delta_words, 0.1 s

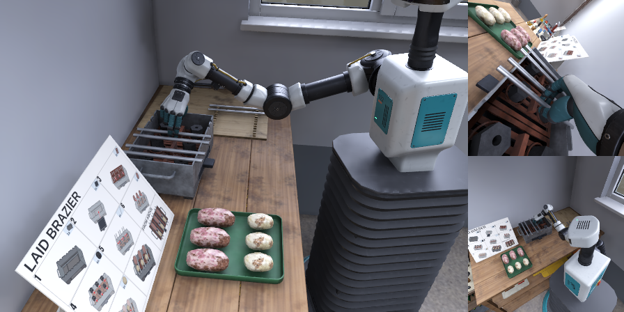R -175 630 1042, -22 96 -17, -13 -21 -97, 7, tips 16 35 124, 24 57 126, 7 58 125, -10 42 56, -22 42 51. Base. Camera 1561, 2 57 82, 100 -3 0

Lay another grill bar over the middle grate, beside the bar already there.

R right 0 open 8t500495500i500505500m500505500r500500500l500500500 B500500500
